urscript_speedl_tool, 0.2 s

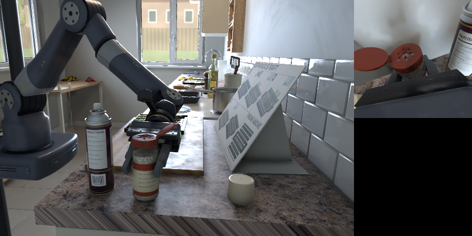R -64 215 472, -18 40 -90, -98 0 20, 53. Base. Camera 285, 0 23 97, 100 -1 0

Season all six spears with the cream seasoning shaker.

speedl(in_tool([0.028, 0.002, -0.015, 0.00, 0.00, 0.00]), a=5)
rq_move(148)
set_base([0.000, 0.000, 0.00])
